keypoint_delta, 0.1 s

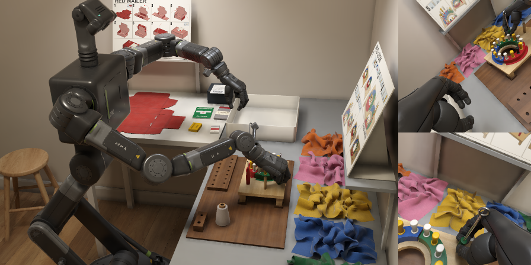R 239 951 1455, 16 95 27, 93 -6 -35, 5, tips 15 36 124, 24 56 126, 7 57 126, -10 43 56, -22 42 51. L 111 829 1821, 0 100 -1, -92 0 39, 20, tips 15 -29 124, 24 -64 125, 6 -65 125, -10 -40 66, -21 -39 60. Base. Camera 1039, -2 46 89, 100 5 0

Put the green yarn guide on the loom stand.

R500505500505500498495501502t501516494i498492497m499490495r500499500l500500500 L500500500496500502504500498t500500500i500500500m500500500r500500500l500500499 B500500500
